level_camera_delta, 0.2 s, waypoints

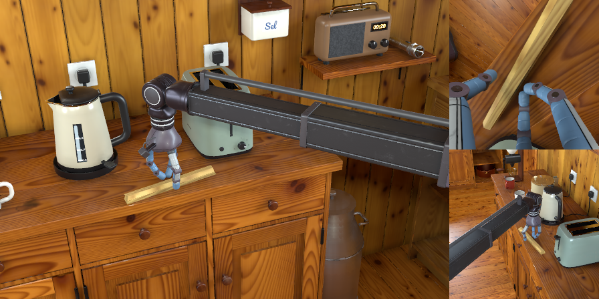R -174 827 1361, -2 100 3, -53 -3 85, 33, tips 0 -56 147, 7 4 147, -8 4 147. Camera 857, -1 48 87, 100 2 0

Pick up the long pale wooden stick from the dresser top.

R500510500500500500499t500501500i500500500m500500500
